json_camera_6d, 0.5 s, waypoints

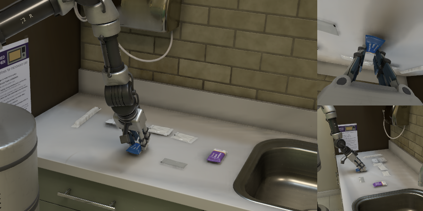R -63 111 1710, 19 57 80, -92 -18 34, 29. Camera 768, 5 -93 -36
{"arm": {"position": [-0.063, 0.111, 1.710], "rotation": [-0.338, 0.805, -0.488, -0.923, -0.181, 0.340], "gripper": 0.029}}

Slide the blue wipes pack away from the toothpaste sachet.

{"arm": {"position": [-0.065, 0.120, 1.713], "rotation": [-0.338, 0.805, -0.488, -0.923, -0.181, 0.340], "gripper": 0.057}}
